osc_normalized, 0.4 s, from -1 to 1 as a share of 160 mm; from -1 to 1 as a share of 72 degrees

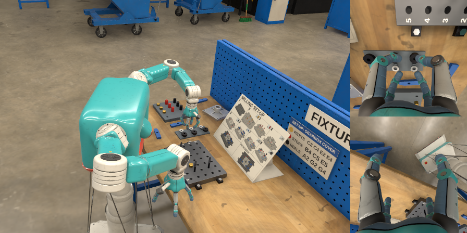R 289 -358 166, -1 0 -100, -17 98 0, 126, tips 0 -73 123, 72 0 123, 0 72 123, -72 0 123. L 349 290 87, 0 -1 -100, -30 -96 1, 43, tips 0 28 123, 28 0 123, 0 -28 123, -28 0 123. Base. Camera 287 -1224 1079, -1 85 -53, 100 5 6

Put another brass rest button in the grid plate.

[0.000, 0.000, 0.000, 0.000, 0.000, 0.000, -1.00, 0.000, 0.000, 0.000, 0.000, 0.000, 0.000, 0.000, 0.000, 0.000, 0.000, 0.000, 0.000, -0.354, 0.626, 0.003, 0.000, 0.000, 0.000, 0.32, 0.000, 0.000, 0.000, 0.000, 0.000, 0.000, 0.000, 0.000, 0.000, 0.000, 0.000, 0.000, 0.000, 0.000, 0.000]
